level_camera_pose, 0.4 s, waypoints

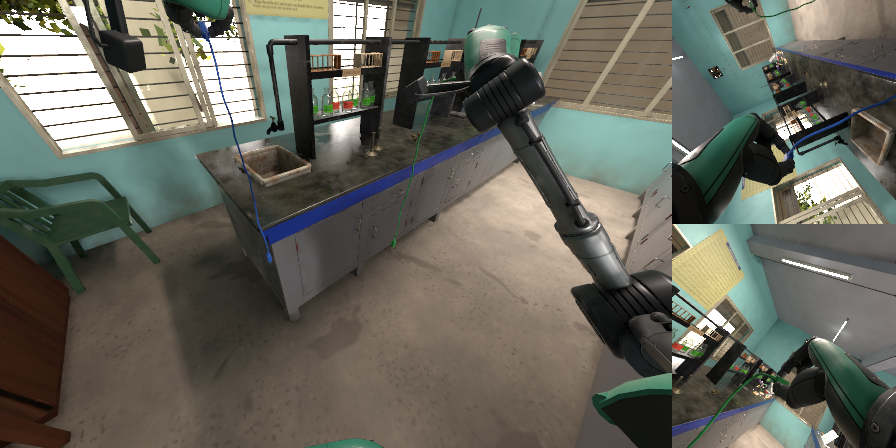R 249 52 522, 28 46 84, 9 -88 46, 1, tips 16 35 124, 17 57 125, 7 45 63, -11 43 56, -22 42 51. L -207 -14 466, -44 34 83, -88 0 -47, 1, tips 15 -35 124, 16 -58 125, 7 -45 64, -10 -42 57, -22 -42 52. Base. Head -8 38. Camera 559, 0 63 77, 100 0 0
R562513380528546584509412546001t500500500i500500500m500500500r500500500l500500500 L448497366456534583412500453001t500500500i500500500m500500500r500500500l500500500 B500500500 E500500

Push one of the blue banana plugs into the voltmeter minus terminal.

R562513381528548583510412547000t503516494i502484494l501499501 L448497367455535582412500452000t501493498i501507498m500500499l501500500 B541476479
